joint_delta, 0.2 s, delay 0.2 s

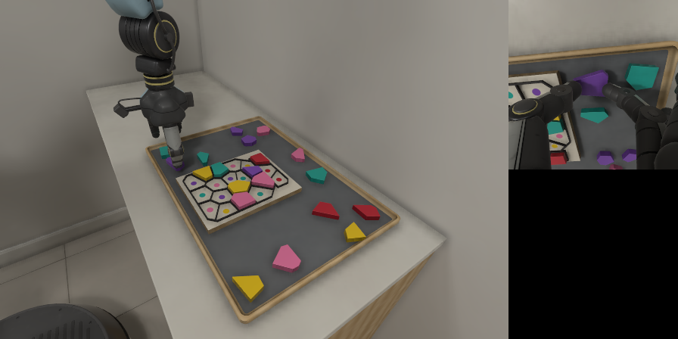R joints -7 43 9 121 -20 18 -54, 585 139 56, 0 1 -100, 5 100 1, 28, tips 0 -28 176, 30 112 167, 0 23 179, -30 112 167. Torso joints 581. Camera 509 -448 444, 37 70 -62, 89 -45 2

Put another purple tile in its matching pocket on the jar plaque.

R472466452508621514629485t500515495i500487508m500480492r500490506 T501
